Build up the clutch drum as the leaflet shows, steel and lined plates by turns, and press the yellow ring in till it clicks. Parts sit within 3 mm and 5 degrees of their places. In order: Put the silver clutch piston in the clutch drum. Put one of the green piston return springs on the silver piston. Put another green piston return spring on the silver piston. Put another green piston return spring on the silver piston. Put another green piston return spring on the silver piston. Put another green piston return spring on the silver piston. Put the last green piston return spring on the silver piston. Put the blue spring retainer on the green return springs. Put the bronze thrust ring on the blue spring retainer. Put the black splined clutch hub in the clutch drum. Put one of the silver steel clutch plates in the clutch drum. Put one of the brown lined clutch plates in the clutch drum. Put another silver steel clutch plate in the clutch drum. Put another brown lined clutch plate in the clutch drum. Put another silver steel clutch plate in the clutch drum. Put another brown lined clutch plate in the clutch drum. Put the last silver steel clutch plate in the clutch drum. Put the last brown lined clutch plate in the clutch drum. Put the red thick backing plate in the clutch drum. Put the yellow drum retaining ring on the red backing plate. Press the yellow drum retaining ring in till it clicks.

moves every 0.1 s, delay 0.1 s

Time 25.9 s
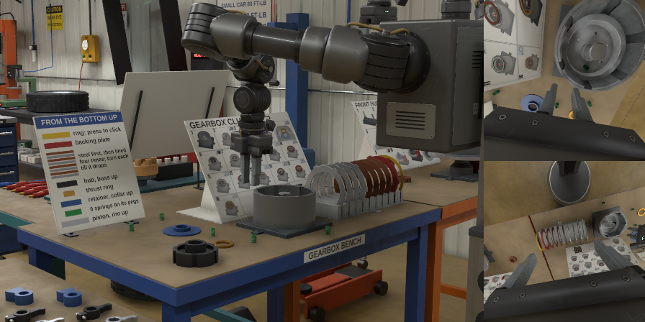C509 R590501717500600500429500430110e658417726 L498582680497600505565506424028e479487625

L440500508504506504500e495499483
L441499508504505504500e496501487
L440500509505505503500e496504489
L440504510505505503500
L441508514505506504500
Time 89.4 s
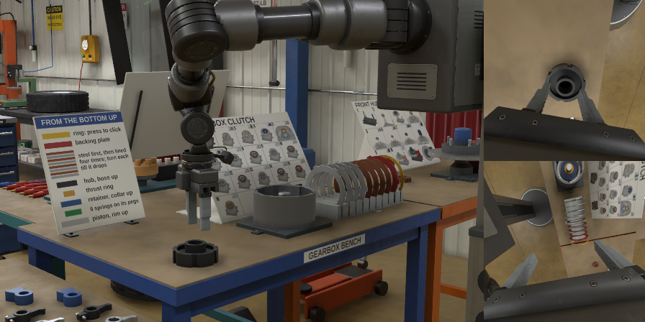C509 R591480717500600500441500581110e653404738 L474594610501600500549500413054e479488561

R500500500500532500500 L499508498e500504501
R501500500500519500500 Le500500500
R501500500
hold
hold
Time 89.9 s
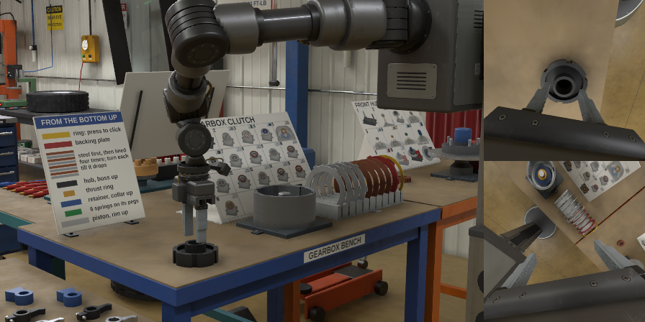C509 R591480717500600500476500597110e653405739 L473598609500600500549500413054e479489562

hold
L500505501
L501511501
L502515501
L501514501
L500509501
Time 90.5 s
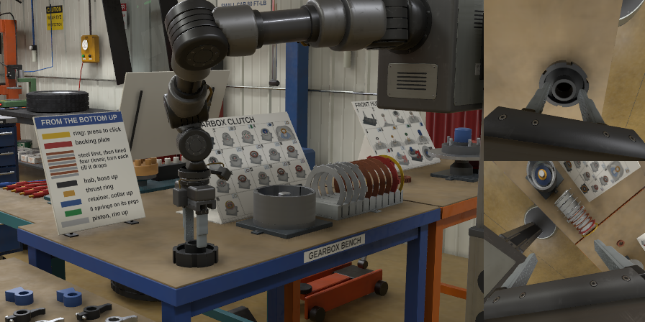C509 R591480717500600500476500597110e653405739 L474601609500600500549500413054e478491563

L500504500
hold
hold
L500500500500500500460
L500500500500500500460
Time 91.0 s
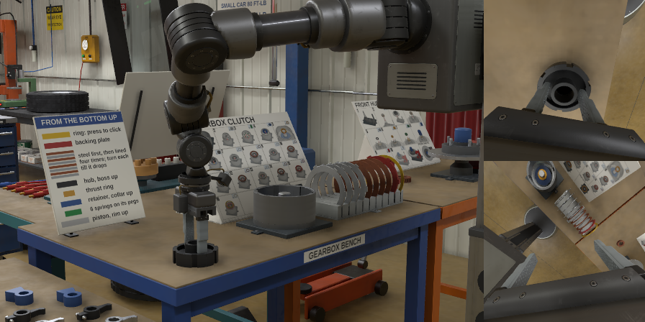C509 R591480717500600500476500597110e653405739 L474604609500600500549500413054e478492564

L500500500500500500460
L500500500500500500490
L500500500500500500490
L500500500500500500490
hold
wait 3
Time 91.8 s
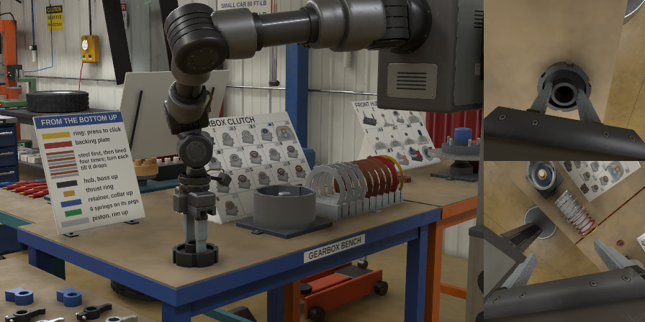C509 R591480717500600500476500597110e653405739 L474604609500600500549500413045e478492564

L501491500
L501481501
L503467505
L508457510
L519461524500498501500
L527471538500496501500
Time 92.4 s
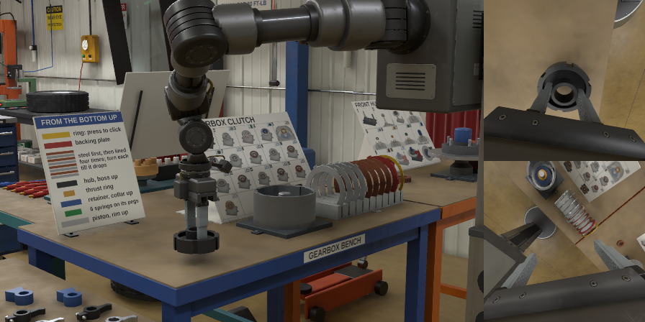C509 R590480717500600500476500597110e653405739 L475592611500600500549500413045e478487562

L533480548500496500500e487494545
R499503502500501500460 L533482549500496499500e488492551
R494516501500506500460 L534483549500496500500e489491554
R490532499500511500460 L534483547500496500500
R485547497500515500460e468517517 L535483547500496500500
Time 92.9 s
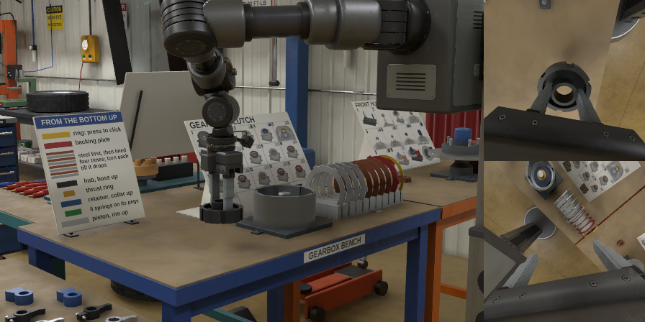C509 R589482717500600500478500598099e651405739 L489584631500600500555500416045e473485581

R481553497500517500460e462520516 L534483547500495500500
R480556498499518501460e459523515 L534484547501495500500
R480556498500518501460 L534486547501495500500
R481556497500518501470 L534488547500496500500
R481556496500518501500 L534491546500497500500
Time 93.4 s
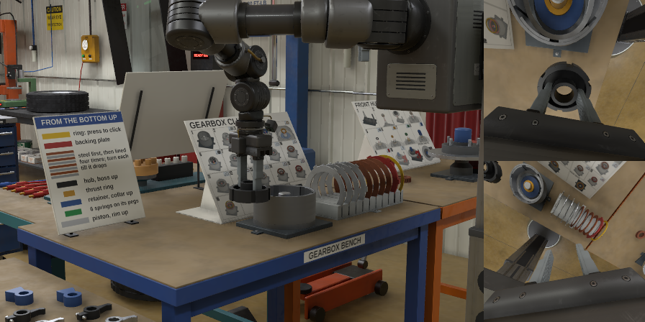C509 R579510716501600500509500600030e628419748 L507578656500600500562500422045e475482616

R480556497500519501500 L532493544500497500500
R479557498500519500500e457538505 L530495541501497499500e518499548
R479556498500518500500e460539502 L525496535e518499540
R479556497500518501500e462541500 L522497529501498500500e517499534
R480556496501518501500 L518497524500498500500e514498527
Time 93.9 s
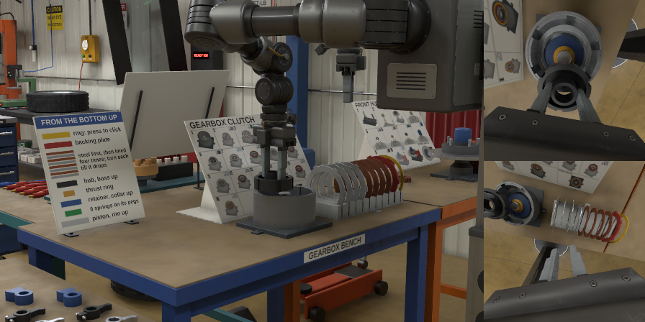C509 R569537715501600499539500592022e608438750 L521576676500600500566500425045e483482638

R480556497501519501500 L515497519500498500500
R480556498500519501500 L510499513
R479554498500518501500 L506502507
R482547498501515501500 L503502503
R486537497501512501500
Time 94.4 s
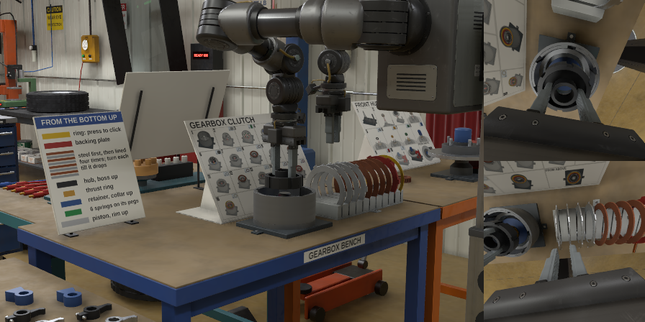C509 R559564714501600499565500576022e593460749 L526578683500600500567500426045e487483645

R493521498501507501500
R498508499500503501500
hold
hold
R500499500500500500500
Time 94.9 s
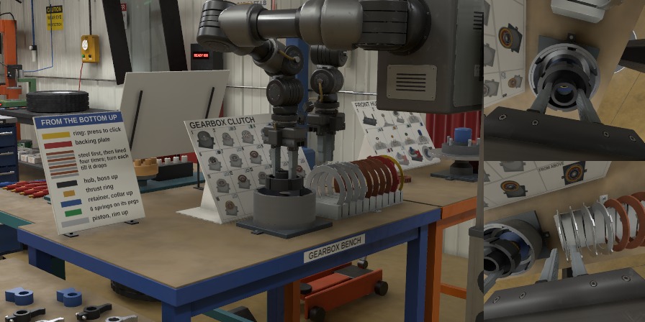C509 R556572713500600500572500570022e591466748 L526578684500600500567500426045e487483645

R500499500
hold
hold
hold
R502499500 L502496499
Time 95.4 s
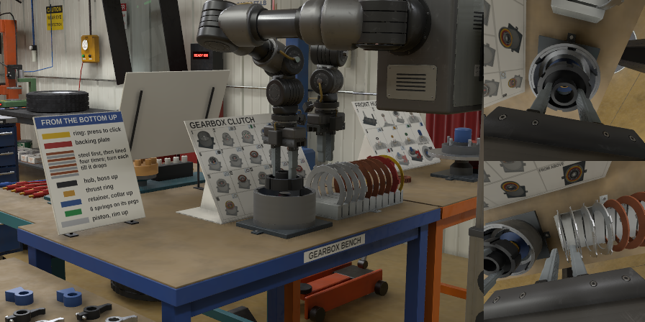C509 R556572713500600500572500570022e591465748 L526578684500600500567500426045e487483645

hold
hold
hold
L500503501500499500500
L500509502
L501512501
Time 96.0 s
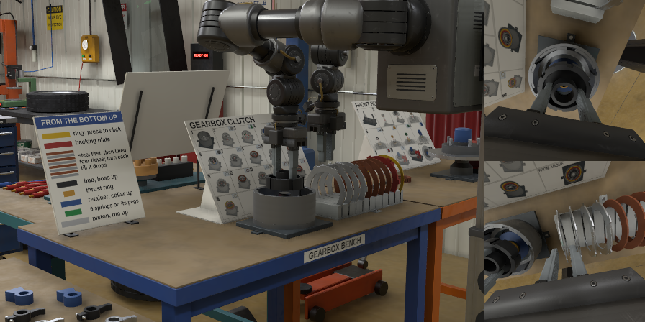C509 R557572713500600500572500570022e591465748 L526579684500600500568500427045e487485646

L501510500
L501511499
L500513499
L501513499
L501511500
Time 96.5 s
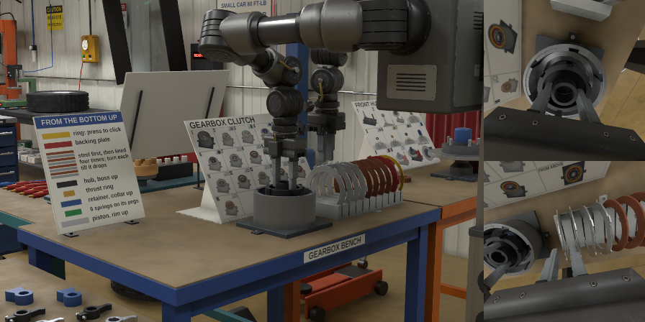C509 R557572713500600500572500570022e591465748 L526586684500600500568500427045e488489646

L501506500
L501501500
hold
hold
L500500500500500500510
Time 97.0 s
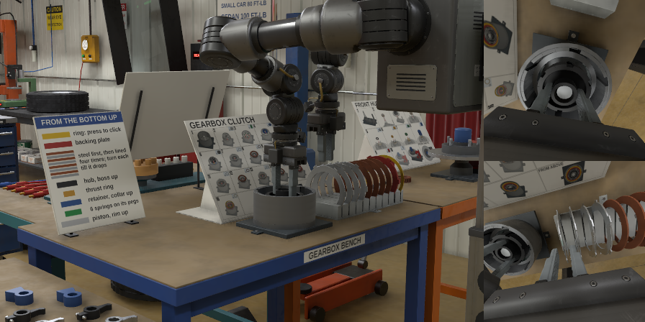C509 R557572713500600500572500570022e591465748 L527590684500600500568500427045e488493646

L500500500500500500507
hold
hold
R500500500
hold
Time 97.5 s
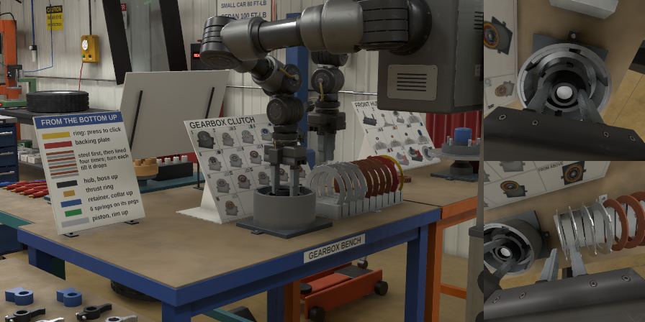C509 R557572713500600500572500570022e591465748 L527590684500600500568500427052e488493646

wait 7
L500500500
hold
hold
R500509499 L500492500501498498500
R501517498 L501484501502495496500
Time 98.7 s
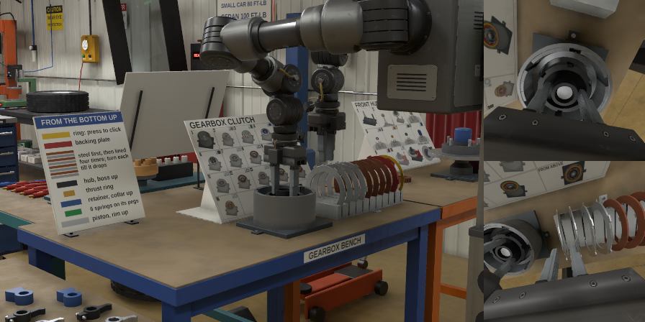C509 R557573713500600500572500570022e591466748 L527589684501600500569499427052e488492646

R501521498e494514497 L502475502504493494500
R500518499500500500478 L505471503504491492521
R500512500 L506468504505490491500e489481483
L507471505505490491500e490484484
L507477505505491492500e491493483
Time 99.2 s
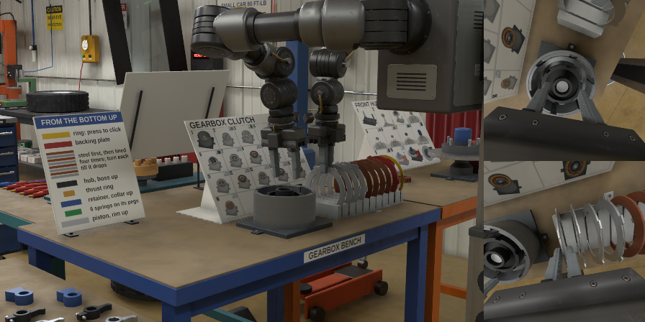C509 R557580712500600500572500570004e589471747 L528577685511599507577496437061e484487639

L506482505504491491500e491499482
L506485505504490491500
L506484506505490491500
L508481507505490491500
R500497500 L508478508505490491500
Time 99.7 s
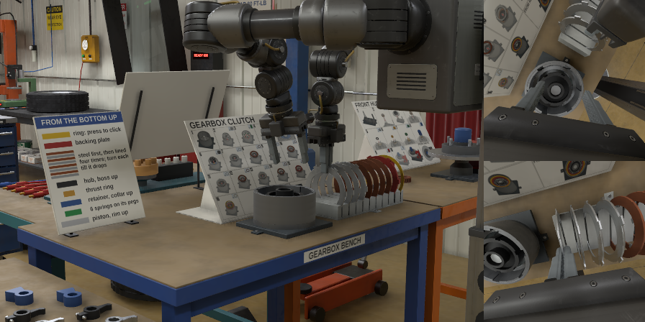C509 R557580713500600500572500570002e589471747 L532567688524595519586488451073e479484629

R500485500 L509476508505490491500
R500471500 L509476508505491491500
R501460500499500501500 L509476508504491492500
R502458500498500502500 L508478507504491492500
R504463503494500507500 L507482506504493494500
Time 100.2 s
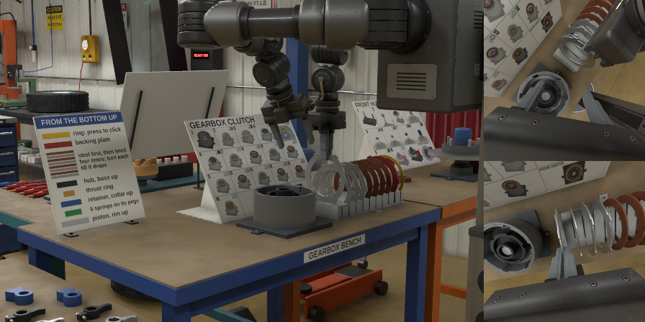C509 R557567713499600499572502570002e593461749 L536555692533589531591478464073e477483623

R505469505489500511500 L505487505503495495500
R506473506486500514500 L503493503
R505473506485500514500e553497536
R502477502486500514500e548503530
R498480497486500514500e545510527
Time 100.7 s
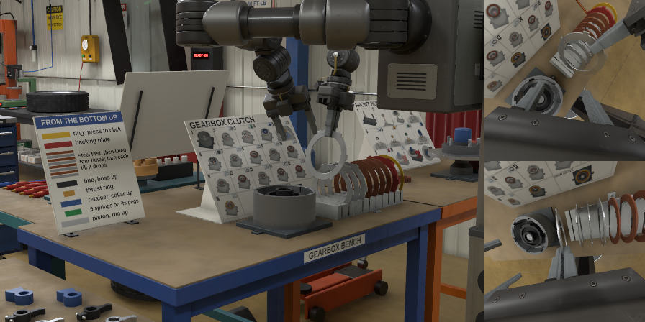C509 R559553715478595478568531566002e616458766 L537552694536587535591475468073e476483621

R495487494486500514500e540519524
R494493494486500515500
R492498492486500515500
R490500490486500515500
R487501488486500514500
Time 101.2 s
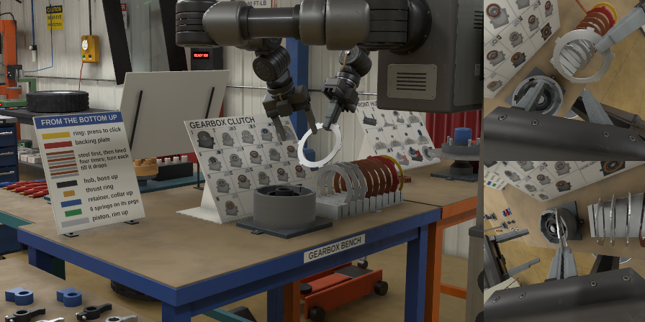C509 R556550712458581459558559557002e630467774 L537552694536587535591475468073e476483620

R485502486486500514500
R484502485486500514500
R485503485486500514500
R487502488488500513500
R490502491491500510500e507526500
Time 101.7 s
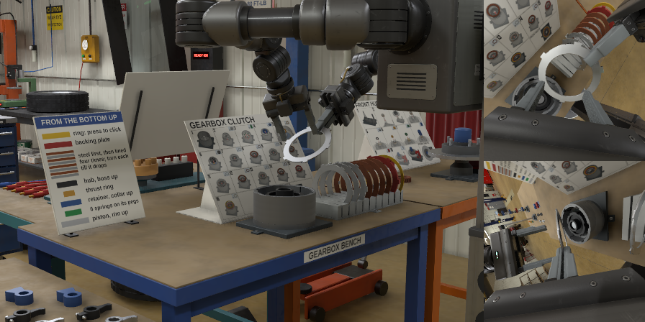C509 R548551705441556442540583539002e639490778 L537552694536587535591475468073e476483621

R495501494495500506500e502513499
hold
hold
hold
R500499500
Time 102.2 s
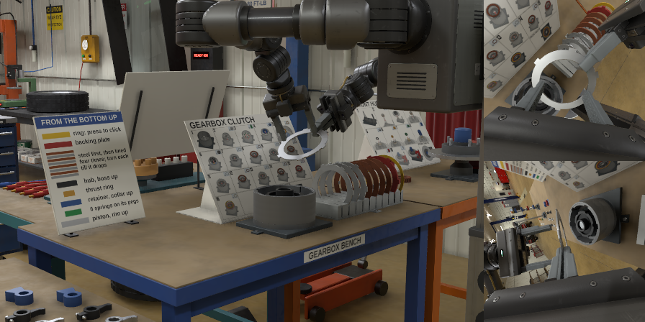C509 R547551703438550440536586535002e640494777 L537552694536587535591475468073e476483621

hold
hold
L500499500
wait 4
R500500499
hold
hold
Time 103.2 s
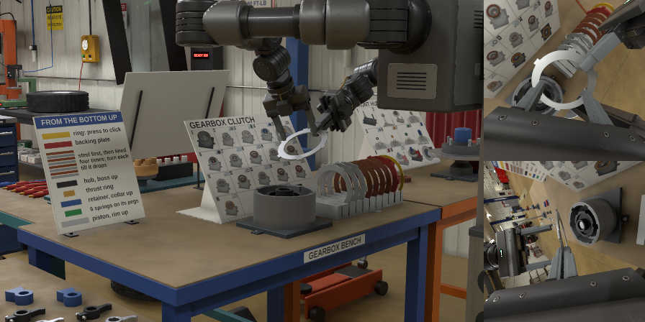C509 R547551703438550440536586535002e639494777 L537552694536587535591475468073e476483621

R500499500
hold
L502504501
L504511504
L505516506
L505515507
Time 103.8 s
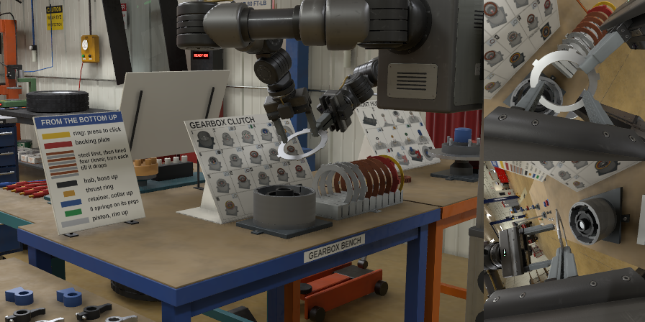C509 R547551703438550440536586535002e639494777 L538555695536587535591475468073e477486623

R500500500499500501500 L505511505
L503506503500499500500
L501503500500499500536e500500500
Le500499500
L500501500
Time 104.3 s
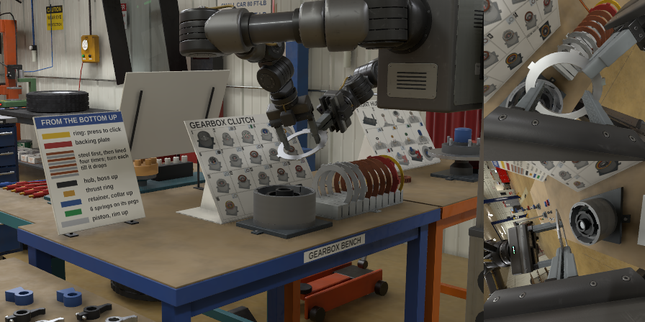C509 R547551703438550439535587535002e639494777 L539559696536587535592475468083e477488624

L501500500
hold
hold
R500499500
hold
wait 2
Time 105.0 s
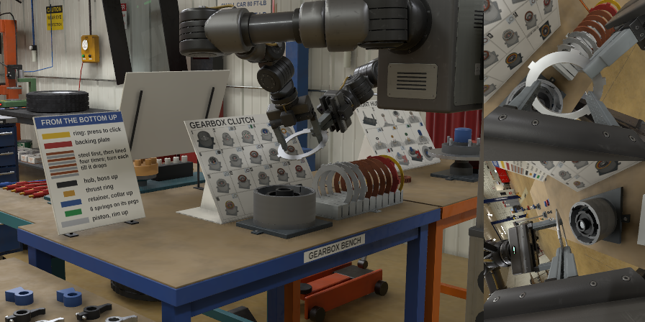C509 R547551703438550439535587535002e640494777 L539559697536587535592475468087e477488625

R500499500500500500520
hold
R501499500
hold
hold
R502499502
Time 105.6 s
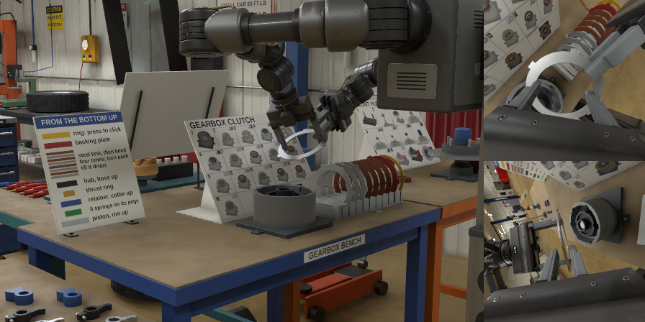C509 R547551703438550439535587535022e640494777 L539559696536587535592475468087e478488625

R511494510
R520489519501500499500 L499500499500501500500
R524492523504501495500 L497503496498504504500
R523500521508500491500 L494507493496508508500
R521507520512500487500 L490509490494512511500
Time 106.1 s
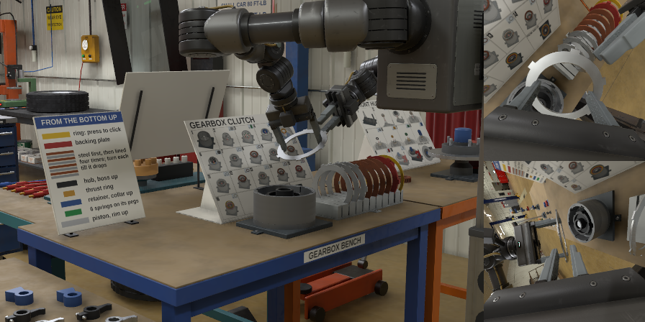C509 R554548710440554441539584537022e648488779 L539560696534588532591477466087e478487626

R522511521514500485500e496466500 L487511488493514512500
R522512522515500485500 L486512487493514513500
R524513523515500485500 L488512487493514513500
R525513523515499484500 L488511488493514513500
R524511523515500484500 L489510489492514513500
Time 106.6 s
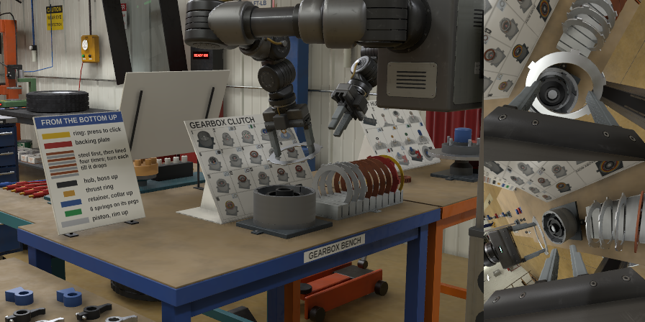C509 R565554721455578457556562554022e646473779 L533566690520597515584491447087e482482635

R520510519515500484500 L490509490492514513500
R516510515515500485500 L492508492493514513500e516488527
R515511514515499485500e466477487 L493509493495512511500e513492521
R515514515515500485500 L493513492496509508500e510495515
R516521516515500484500 L494520493e506499509
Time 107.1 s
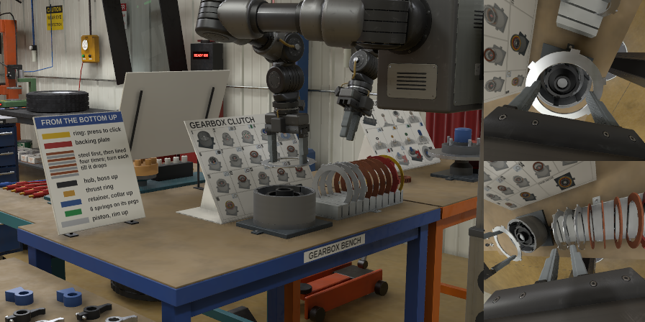C509 R573559729475594476567535565022e637465776 L529570686503600502572499431087e487478645

R515529514514500485500 L494525494
R511530510513500487500 L496519497
R506526505510500490500 L498511498
R502515502506500494500
R502506500503500497500
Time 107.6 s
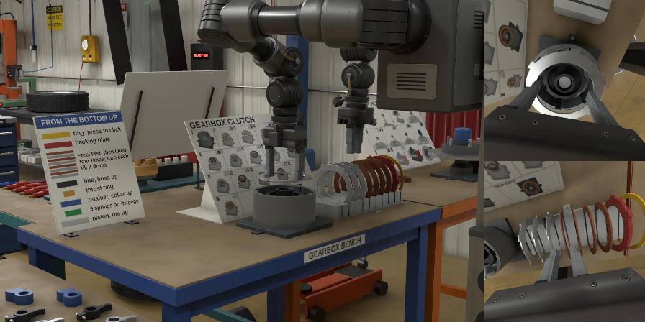C509 R579572735499600499572502570022e617466768 L526579684500600500570500428087e488481646

hold
R501499500
hold
hold
hold
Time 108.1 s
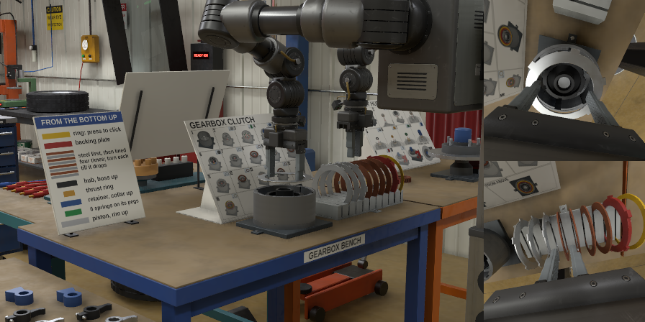C509 R580572735500600500572500570022e616465767 L527579684500600500570500428087e488481646

hold
L501499500
hold
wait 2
R500509499 L500506500501500499500
R501518499e500520504 L501513501502500498500
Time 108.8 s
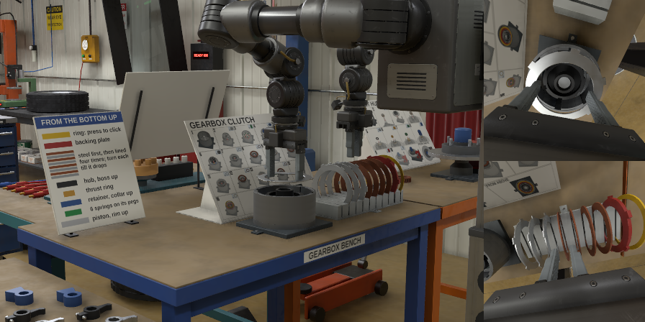C509 R579572735500600500572500570022e616465767 L527579684500600500570500428087e488481646

R501522499e502528506 L501518501503500497500
R501519500500500500478 L501517501503500497500
R500511500 L501512501
R500505499 L501507499
L500502498
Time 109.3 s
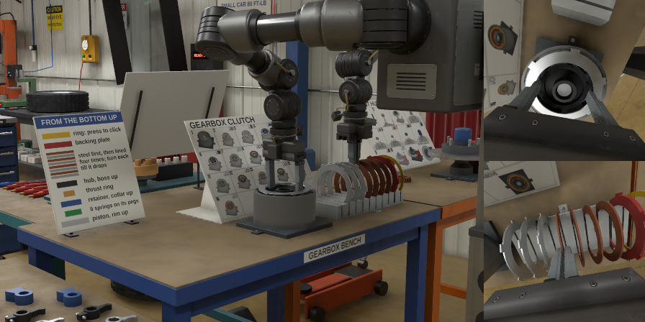C509 R580580735500600500572500570002e616475769 L527587684504600504570500428087e486488644

L498501497
L498501498499500501500
L499503500498500502500
L500504500497500503500
L501503500497500503500
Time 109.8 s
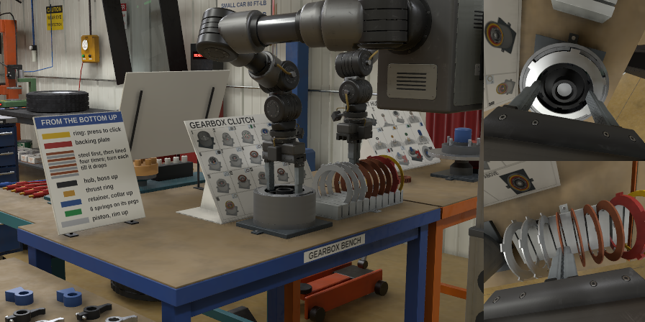C509 R580580735500600500572500570002e615475769 L526588684502600502570500428087e487488644

L501501500498500502500
hold
hold
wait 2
L500499500500500500490
L500499500500500500490
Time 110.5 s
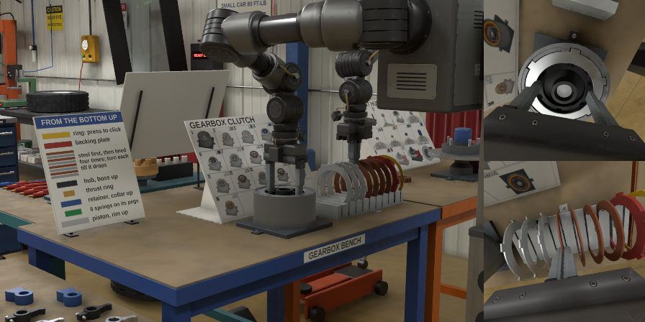C509 R580580735500600500572500570002e615475769 L527589684500600500570500428087e489489647

L500499500500500500490
hold
R501500500 L500499500500500500497
R501489500 L501492500501498498500
R500474500 L502482501503494495500
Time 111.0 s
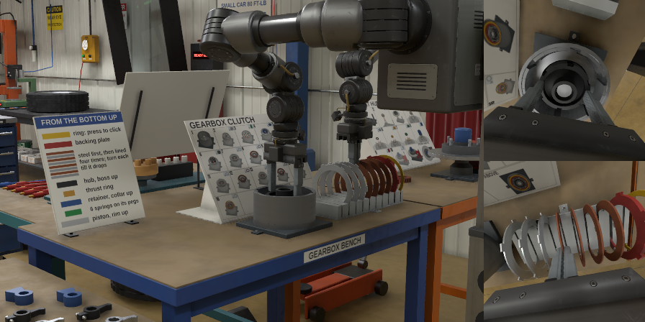C509 R580580735500600500572500570002e616474769 L527588684501600500570500429077e488488647

R500459500499500501500 L505470503505491492500
R501453500498500502500 L506462504506489490496
R503451502494500506500e535466508 L508464506506488489500e487481475
R504449504490500510500 L508471507506488489500
R501450501487500513500 L509478508506488489500
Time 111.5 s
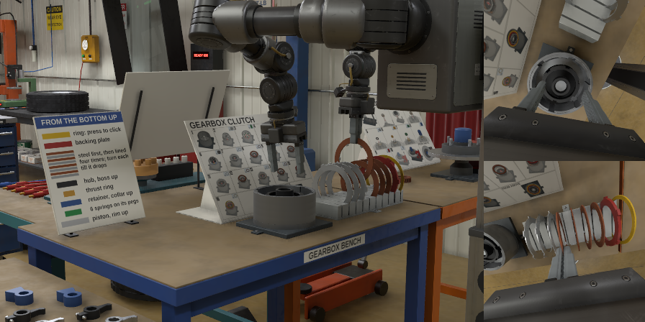C509 R580557735492599493571510569002e630459772 L529572686515598511582494443070e482480636

R495455495486500514500 L509479509506488489500
R488469488486500514500 L509477509506488488500
R484484485486500515500 L509474509506488488500
R479498481486500514500 L509472509506489489500
R475504477485500515500 L510471511506489489500
